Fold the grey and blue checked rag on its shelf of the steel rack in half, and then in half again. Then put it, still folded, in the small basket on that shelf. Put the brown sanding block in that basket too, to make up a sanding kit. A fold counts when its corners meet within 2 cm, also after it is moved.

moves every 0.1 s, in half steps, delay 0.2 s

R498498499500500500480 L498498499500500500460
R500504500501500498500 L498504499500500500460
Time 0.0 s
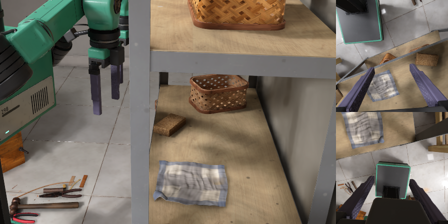C526 R467611479500600500466500406080e431564415 L472620548500600500534500594080e423571599

R501516503500498496500 L498512499499498497460
R505534504499496493500 L499524497500496496467
R510552506498494488500 L499538497500494494500
R516570509500492485500 L498554499499492491500
R520582510499490480500 L498564499498490488500
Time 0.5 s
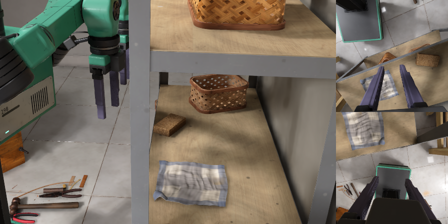C526 R469618480505600499468501405060e432567415 L473626547503600500532499595026e421571599

R519588512497490480500 L501566498499490487500
R518588514497490480500 L504566495499490487500
R521580513497490480500e514520508 L516562493498492488500
R523572513497490480500 L530554489496492488500
R523562513497492480500 L549546481496492488500
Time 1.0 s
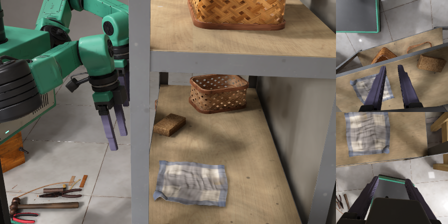C526 R474642484523597498478503403060e436574415 L475644547514599499523497597026e418572599

R524552514497492480500 L566538475498492488500
R524546514496492479500 L578534471498492488500
R524544514496494479500 L584532469496492488500
R524542514497494481500 L584530469496492488500
R524542514497492481500 L584528469497492486500
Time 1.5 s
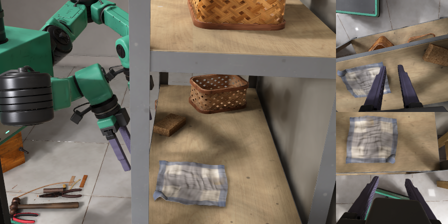C526 R481657488541591496486503401060e441580421 L493656540524597498515498599026e439584600

R520538515495492481500 L579526469499492487500
R519532512496494483500e514516529 L571524475498492488500
R514524508498496488500 L553518481
R509516506499496491500 L533510488499498493500
R503508503 L518502492
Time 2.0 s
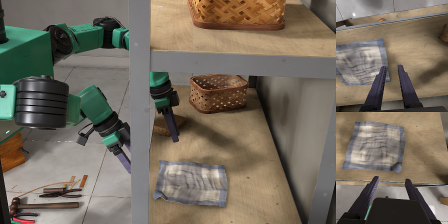C526 R487667492554584496492500400060e445586427 L513664533532595498509500600026e453603594

R500502500499500497500
R498498499
hold
hold
hold
hold
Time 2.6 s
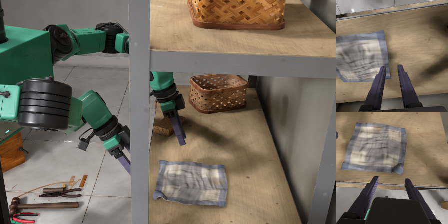C526 R488668492556583496492500400060e446587428 L516664532534594497508500600026e454604593

R498496499 L496496499
hold
L498496499
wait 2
R502500501502500501466 L505500493502500501500
R505500504504500501500 L511502483504498501500
R513502512507500503500 L524506469507498503500
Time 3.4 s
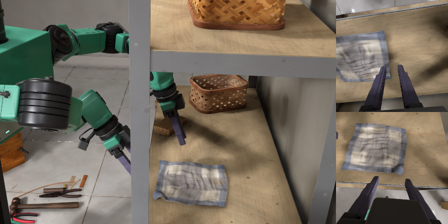C526 R488668492556583496492500400060e446587428 L516664532534594498508500600026e455605592

R518504518511500504500 L533510455509500504500
R523506522514498503500 L542514444511500504500
R526506526514498503500 L548514435515498506500
R526504526516500504500 L549514431516498504500
R526506526515500506500 L549514433514500503500
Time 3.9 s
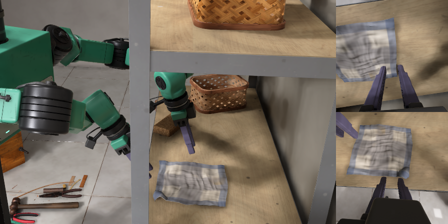C526 R493669497553585504493509401026e446590428 L525667521530595506507492599026e469617574

R524508525511498504500 L546514439511500504500
R523510524507498505500e506510522 L541518447507498503500
R516514519497500503500e509506536 L530522463497498501500
R510520517488500502500e511508543 L522524479487500501500
R504522512482500501500e509504551 L511524494478500500500
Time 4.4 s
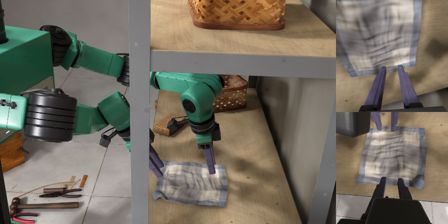C526 R501672504548587512492517402026e448593433 L537672505524596516507482598026e478619551

R501522509480500503500e509506551 L503524503478500502500
R499518504482500501500 L500518504482500501500
R497510501489500500500 L499510502489500500500
R498502499 L497502501494500498500
hold
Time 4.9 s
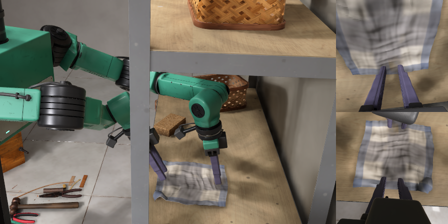C526 R502678507546589498492501400026e449595445 L540679504522598500507499600026e475622555

R498498499 L498498499
hold
R498500499 L498500499
R499506502 L499506502
R500512504 L498510506
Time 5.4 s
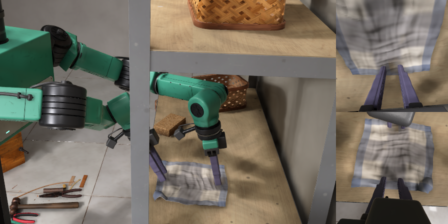C526 R502679507547588497493501400026e449595445 L540679504523597498507500600026e475622556

R500512504
R499508502
R501504498 L498498499
R501504498 L498502499
hold
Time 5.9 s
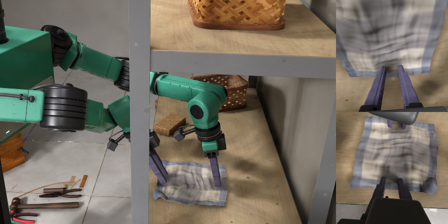C526 R502681508547588497493501400026e449597446 L540681505523597498507500600026e475622556

R499504497499500502495 L501502498500500500495
R499506497
R499506497500500500500
R499504497500500500495 L498498499500500500495
L498498499500500500495
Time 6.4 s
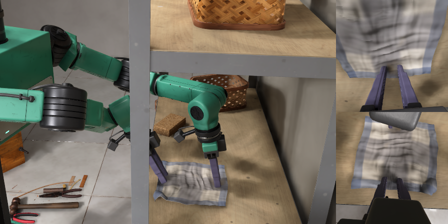C526 R502681508547588497493500400021e449597447 L540682505523597498507500600021e475623556

R498506499500500500495 L500498500500500500495
L500498500500500500495
R496506499502500501496 L498498499500500500496
L498498499500500500497
R499506497499500502497
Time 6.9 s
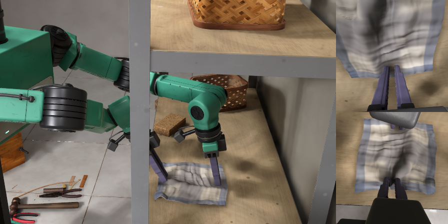C526 R502681508547588497493501400008e449597446 L540681505523597498507500600010e475623556

L500498500500500500497
R498506499499500502497
L498500499
L498502499
R497506501502500501505 L500504500
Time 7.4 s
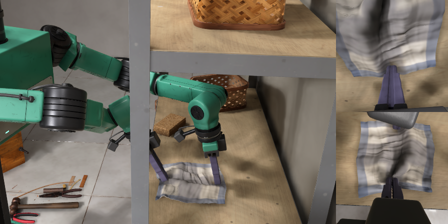C526 R502681507547588496493500400002e449597447 L540681505522597498507500600000e475623556

hold
L500502500
L500504500
R498508499
L500506500
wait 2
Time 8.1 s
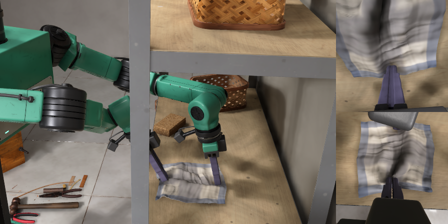C526 R502681507547588497493500400002e449597446 L540682505523597498507500600000e475623556

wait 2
L500502500
hold
L499498502
L499494502500500500526
L499492504500498500500
L498492506
L498494506500498500500
L500498506502496501500
